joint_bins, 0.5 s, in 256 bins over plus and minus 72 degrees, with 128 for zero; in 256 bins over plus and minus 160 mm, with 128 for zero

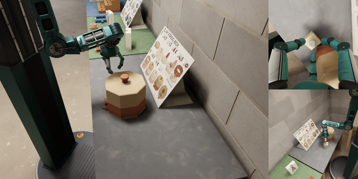R joints -42 -4 104 39 -109 72, 236 232 126, 6 9 -99, 92 -38 3, 48, tips 0 -33 152, 28 16 153, -28 16 153. Torso joints 835. Base. Camera 668 -616 725, -27 74 -62, 94 34 -1

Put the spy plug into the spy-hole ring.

139 133 109 134 134 149 83 128 128 128 128 128 128 128 128 128 128 128 128 128
